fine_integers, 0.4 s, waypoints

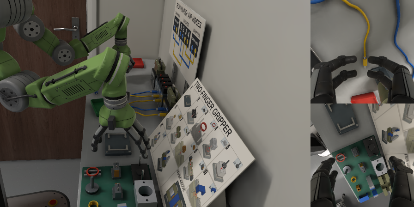R 358 -379 137, 15 4 -99, 85 -52 11, 126, tips 18 -74 147, 18 74 147, -18 74 147, -18 -74 147. L 532 312 59, 7 0 -100, -82 56 -6, 22, tips 18 19 130, 18 -19 131, -18 -19 131, -18 19 131. Base. Camera 185 -992 642, 34 80 -49, 94 -34 10
35778,-37880,13668,26946,15227,2273,12610,1844,-7382,14668,1842,7363,14674,-1842,7363,14674,-1842,-7364,14674,53156,31185,5871,-14379,27203,-488,2198,1839,1881,13026,1842,-1917,13058,-1842,-1904,13064,-1842,1921,13054,0,0,0

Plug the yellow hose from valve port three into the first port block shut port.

35746,-37887,13674,26952,15226,2272,12610,1844,-7381,14668,1842,7362,14674,-1842,7362,14674,-1842,-7362,14674,52863,32046,-452,-15762,27165,-13,2288,1839,1876,13026,1842,-1929,13011,-1842,-1959,13081,-1842,1980,13070,-6,-1,1
